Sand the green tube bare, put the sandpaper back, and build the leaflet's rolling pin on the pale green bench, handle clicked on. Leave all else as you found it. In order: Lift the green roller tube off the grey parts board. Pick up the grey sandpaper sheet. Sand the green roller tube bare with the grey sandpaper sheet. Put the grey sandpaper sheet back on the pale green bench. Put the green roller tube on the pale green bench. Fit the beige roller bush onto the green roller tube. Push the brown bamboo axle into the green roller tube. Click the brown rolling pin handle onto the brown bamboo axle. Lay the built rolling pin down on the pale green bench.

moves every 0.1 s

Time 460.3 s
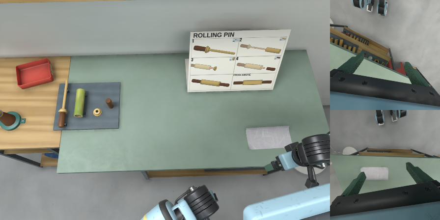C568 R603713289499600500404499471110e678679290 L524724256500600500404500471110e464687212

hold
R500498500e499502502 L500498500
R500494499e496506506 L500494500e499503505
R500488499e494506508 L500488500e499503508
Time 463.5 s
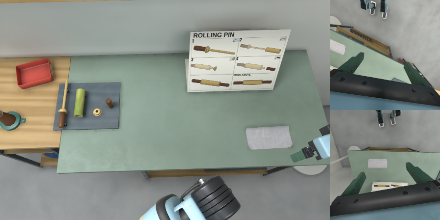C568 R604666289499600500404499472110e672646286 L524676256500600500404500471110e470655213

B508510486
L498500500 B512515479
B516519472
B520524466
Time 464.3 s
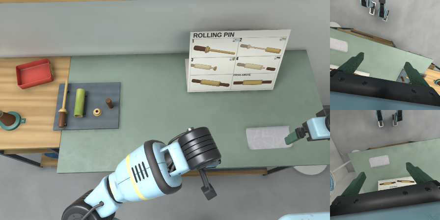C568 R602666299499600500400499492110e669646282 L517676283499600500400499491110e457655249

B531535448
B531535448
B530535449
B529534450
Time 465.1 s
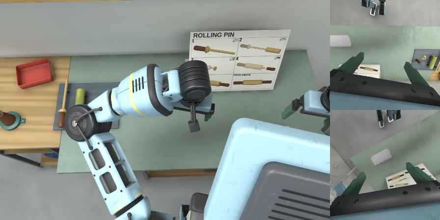C568 R603666313499600500402499520110e662646278 L517676322500600500402500519110e450655306

B516519473
B512514480
B507509488
B503504495
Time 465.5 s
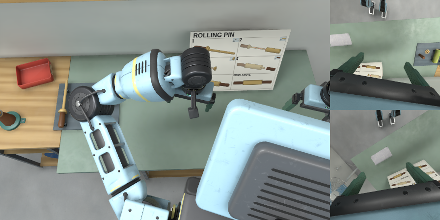C568 R603666316499600500403499525110e661646277 L518677329500600500403500524110e450655319

hold
hold
hold
hold
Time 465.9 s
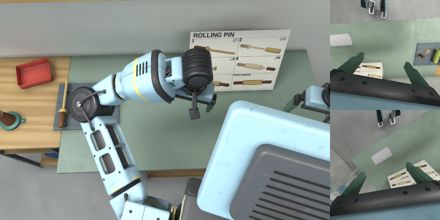C568 R604666315499600500403499525110e661646277 L518676328500600500403500524110e450655319

R492504501500499503460e500498499 L500510500500499500460e496499498
R483509501499498506460e500496498 L500520498500499500460e491498495
R474513501499498510460e500496499 L495530498500498500460e482498490
R467515501499498513460e499502502 L486537500500497500470e475498485
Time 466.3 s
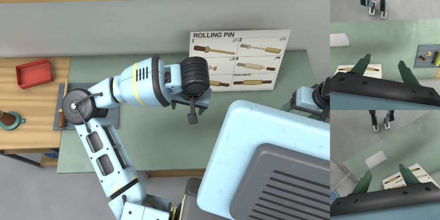C568 R595670316488599499403489523067e661644277 L517686328499600500403499522069e446654317

R464516500499498514460e497511506 L471533505500497500500e467506480
R463515499498497515460e496516508 L458526510500497499500e461513474
R463513497498498515460 L451522512500497499500
R465513496497499514469 L449521512500497500500
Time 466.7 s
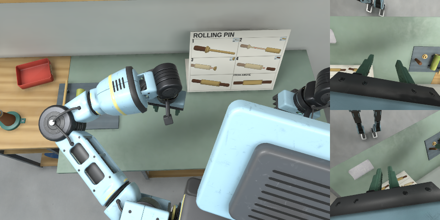C568 R579676315468594495407469521010e659650280 L499698332500600500402500518060e431659307

R466510496497499514500 L449519513501497500500
R466509496497500515500e494525509 L449520513501497500500
R467507495496501514500e494525508 L449520513500497500500
R468506494496501514500 L450520512500497501500
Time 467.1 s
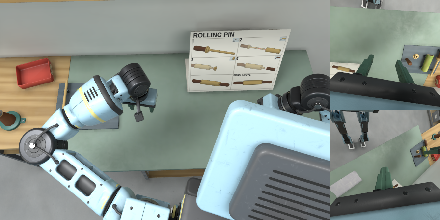C568 R565680313449585491415452523000e656660284 L476707337500600500401500514060e418664292

R469504494496501514500 L450520512500497501500
R470504494496501514500 L449521512500496500500
R471502494495502514500 L449520513501496500500
R472501494495503514500 L449520513501497500500
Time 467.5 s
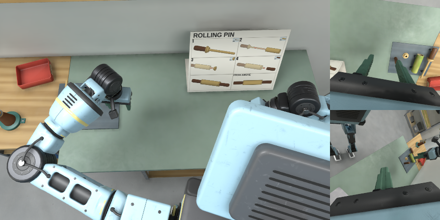C568 R552681311432572487428437529000e653669286 L454716342500600500400500508060e411667280

R474500494495503513500 L449520513500497500500
R475499495495503513500 L450520513500497501500
R475499496494503513500 L450519515501497501500
R477498496494504513500 L451518518501497500500
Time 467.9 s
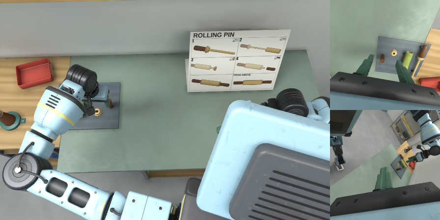C568 R541681309419557485442428538000e651678287 L432724348500600500400500504060e409668275

R478497496494505513500 L451516522500497500500
R480497497494505512500e496515500 L454514526500497501500
R481496498493505512500e496514499 L455513529501497501500
R482496499493505512500 L456514530501497500500
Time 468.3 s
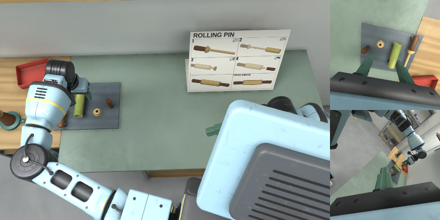C568 R532679308409540487459423549000e648685287 L411730358500600500400500500060e412670281

R483496499493506511500 L463517526501497500500
R485497500493506511500 L472522520500498501500
R489497500494505509500 L485521512e511504517
R493498500496504506500 L495518505
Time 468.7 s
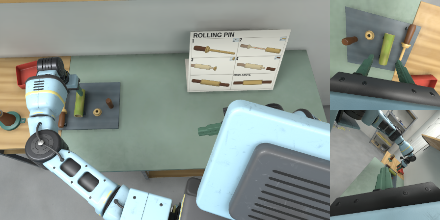C568 R527678308404525491474424559000e646691286 L401739365500600499400500497060e417672291

R496498500498502503500 L500509502501499500500
R499500500
hold
hold
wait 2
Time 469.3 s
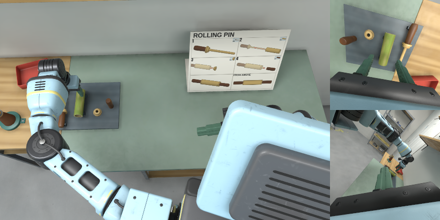C568 R526678308403524492476424560000e646692286 L401740365500600500400500497060e418673292

L499510501
L498521501
L498534502
L497542502
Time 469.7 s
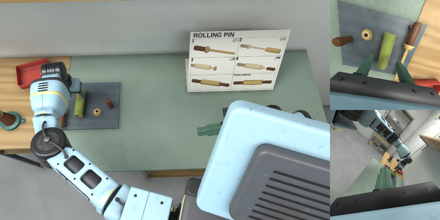C568 R526678308403524492476424560000e646692286 L400749366500600500400500497060e420676294

L498542502
L499535501
L500525500
L499515500
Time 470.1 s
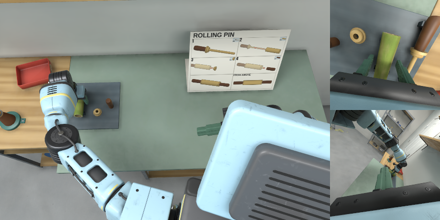C568 R526678308403524492476424560000e646692286 L400764366500600500400500497060e424683298

L500507500
L500502500
hold
L500500500500500500460
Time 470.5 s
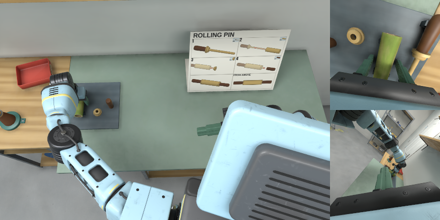C568 R526678308403524492476424560000e646692286 L400766366500600500400500497060e425684299

L500500500500500500460
L500500500500500500460
L500500500500500500460
L500500500500500500490
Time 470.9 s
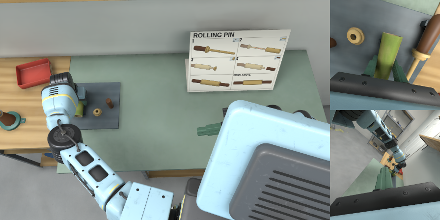C568 R526678308403524492476424560000e646692286 L400766366500600500400500497039e425684299

L500500500500500500490
L500500500500500500490
hold
hold
hold
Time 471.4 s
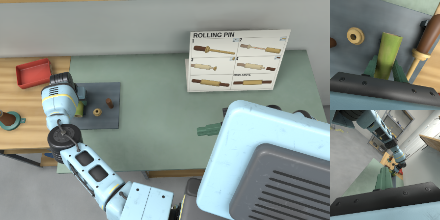C568 R526678308403524492476424560000e646692286 L400766366500600500400500497039e425684299

hold
R499500500 L500498500
R497499499498500503500 L500490500
R494499499496501505500 L501481500500501500500
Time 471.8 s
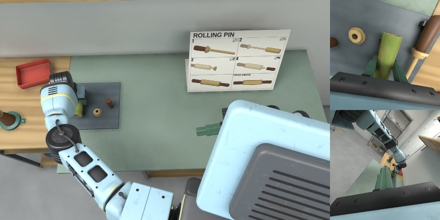C568 R525678308403521492479424562000e646693286 L400763366500600500400500497039e424683298

R491499498494502508500 L504470500500504500500
R488498498493503510500 L508462500500508499500e488479489
R489495502493505511500 L513461500500513499500
R493491506494506511500 L518467500500517498500
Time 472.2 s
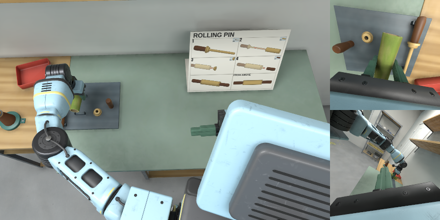C568 R521676308400506496493429570000e643700285 L404748366501600500401501512039e419676294

R497485511497507512500 L524474498501519498500
R499481515499508512500 L528481496501519498500
R501479516500509512500 L532488494500518498500
R503479517500509512500 L535494492500518498500
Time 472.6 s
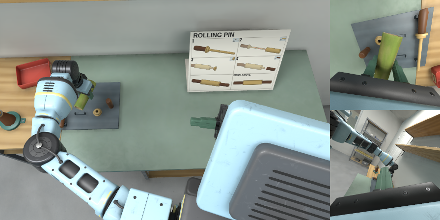C568 R521668314401488508514431571000e641704284 L417741364504600500408504539039e416673289

R506479517500509512500 L536497491500519498500
R507479517499509511500 L536497491500519498500
R507480516499509511500e508484504 L535496492500518498500
R507481514500508511500e517459509 L534497492500517498500
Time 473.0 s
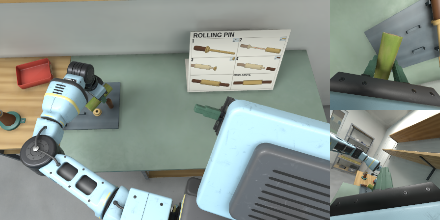C568 R523659321406472521535435568000e642701284 L432740361506600499422505563039e415672287

R510482514500508511500e518451509 L533497492501517498500
R514481517500509511500e511467505 L533498492501518498500
R515483517500510511500e504487502 L532501493500519498500
R515482516500510511500e501496501 L532502494500519498500
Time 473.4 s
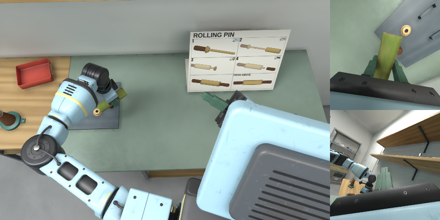C568 R529651328416457533553442562000e647687287 L446739358509600498443507582039e415672288

R515483514500509511500 L531502494500518498500
R516485513499509512500 L531502494500518498500
R512496512496507510500 L531502494501519498500
R506509510493505508500 L530501494501519498500
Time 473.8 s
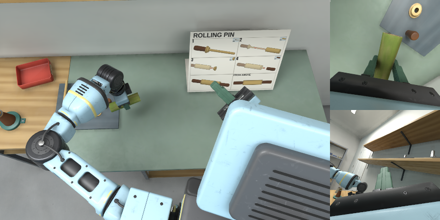C568 R535648333428447544568454557000e647690286 L460740355511599496468507594039e417673291

R500523507490504506500e494513499 L530502494500518498500e507499510
R496532505487503505500e494514498 L530502494500518498500
R495537504486503503500e494516497 L530502494501519498500
R495540502486502502500e494517496 L530502493501519498500
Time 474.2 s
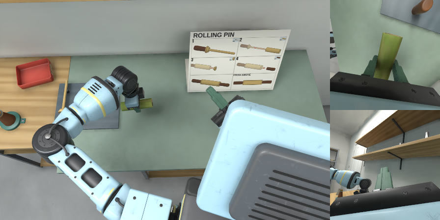C568 R533662336433452557573470561000e644696285 L473741353512599493496507600039e421673296

R496542501486503502500 L531502493500519498500
R497541501486503501500 L531502494500518498500
R497543500486503500500 L531502494501518498500
R498543499486504499500 L530502494501518498500
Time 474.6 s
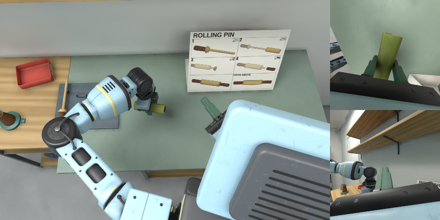C568 R532680336437465569577484562000e642704283 L486742350513599491523506597039e425675301

R499543497486505499500e496513495 L529502494500518498500
R499544495486505498500 L530502493500519498500
R500543494487504498500 L530502493501519499500
R501543493487504497500 L531502494501518498500
